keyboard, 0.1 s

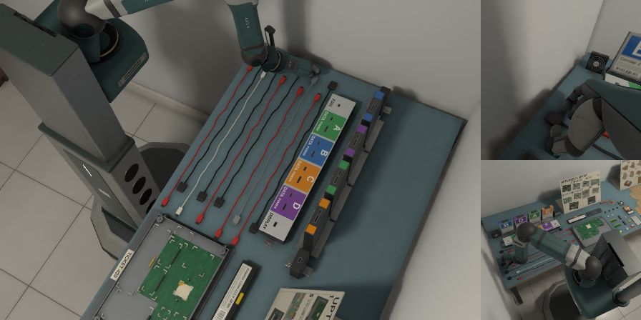R 94 1427 1022, 18 88 45, 92 1 -38, 19, tips 17 24 106, 17 70 108, 6 44 74. Base. Camera 1431, -7 89 45, 100 7 0

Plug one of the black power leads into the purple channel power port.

> d1 f1 w1
